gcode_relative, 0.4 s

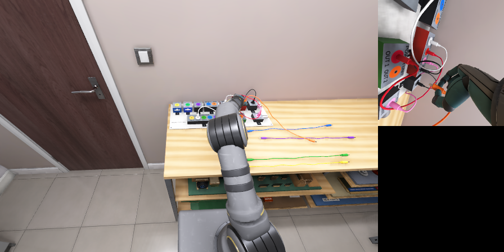R 673 -177 131, 27 -86 -43, 96 27 6, 2, tips 14 27 91, 16 45 93, 6 38 54. Base. Camera 20 156 646, 68 -3 -73, -4 -100 0

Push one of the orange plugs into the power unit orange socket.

G91 G1 X5.8 Y0.1 Z-34.2 A0.0 B0.0 C0.0 S0.0
